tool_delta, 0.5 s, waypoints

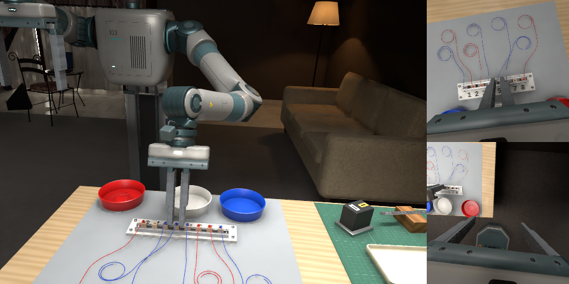R -406 141 691, 0 100 0, -99 0 15, 128. L -65 407 562, -2 95 -31, -100 0 6, 14. Camera 452, 2 36 93, 100 -4 0

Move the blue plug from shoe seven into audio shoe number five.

R500500500500500500500 L503499434499500500545
